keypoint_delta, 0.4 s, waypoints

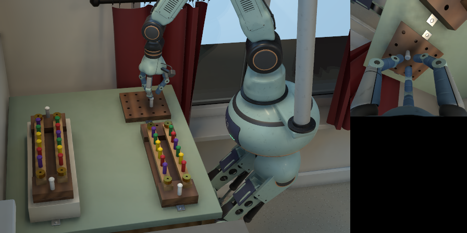R -25 1068 1614, 0 100 -1, -96 0 -30, 25, tips 0 -21 146, 18 10 146, -18 10 146. Base. Camera 1155, 3 59 81, 100 -5 0

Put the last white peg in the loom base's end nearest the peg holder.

R499506503504501502496501499t500499500i500500500m500500500 B500500500
